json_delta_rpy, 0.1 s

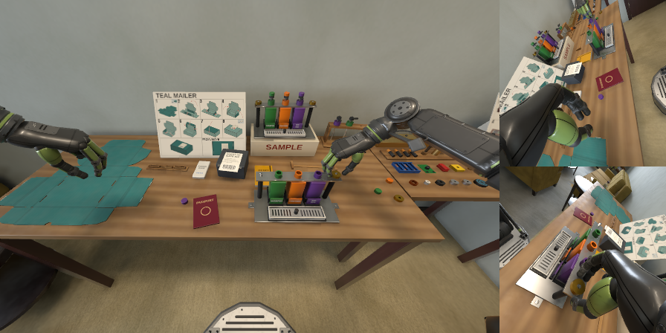R 495 -288 143, -1 0 -100, 1 100 0, 35, tips 15 22 124, 24 72 125, 6 72 125, -10 41 66, -22 39 60. L 399 399 238, 0 0 -100, -47 88 -1, 14, tips 15 -32 124, 23 -61 126, 7 -61 125, -10 -40 66, -21 -39 59. Base. Head 0 43. Camera 105 1 531, 73 0 -68, 0 -100 0

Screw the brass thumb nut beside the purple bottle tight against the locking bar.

{"right": {"position": {"x": 0.3, "y": 0.3, "z": -1.5}, "grip": 0.34, "thumb": {"thumb_x": 0.5, "thumb_y": 3.0, "thumb_z": 0.0}, "index": {"index_x": -0.5, "index_y": -2.0, "index_z": 0.0}, "middle": {"middle_x": 0.0, "middle_y": -2.7, "middle_z": 0.3}}}
